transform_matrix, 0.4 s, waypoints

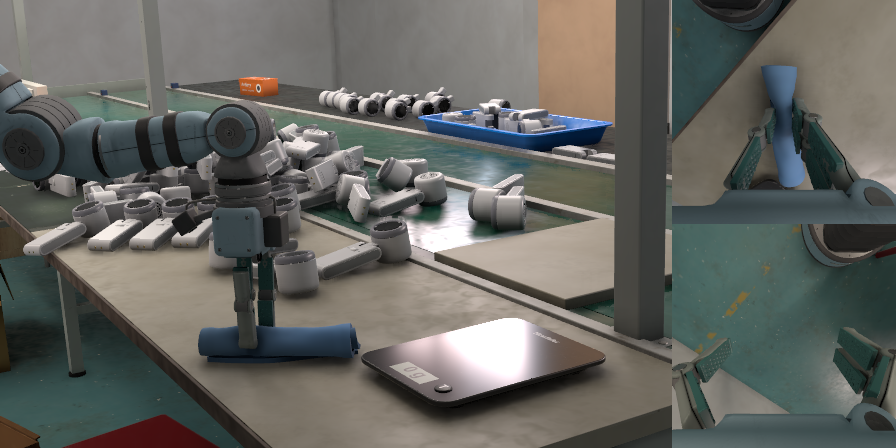R 430 -354 865, 0 0 -100, 0 100 0, 120. L 470 284 786, 0 -4 -100, -6 100 -4, 21. Camera 908 -738 1163, -30 93 -23, 95 29 -6
right matrix: -1.000 0.000 0.002 0.430 0.000 1.000 0.000 -0.354 -0.002 0.000 -1.000 0.865; gripper: 0.120
left matrix: -0.998 -0.061 0.000 0.470 -0.061 0.997 -0.040 0.284 0.002 -0.040 -0.999 0.786; gripper: 0.021

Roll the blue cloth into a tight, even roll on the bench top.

right matrix: -1.000 0.000 0.002 0.429 0.000 1.000 0.001 -0.354 -0.002 0.001 -1.000 0.865
left matrix: -0.999 -0.044 -0.016 0.472 -0.047 0.961 0.272 0.273 0.004 0.272 -0.962 0.785
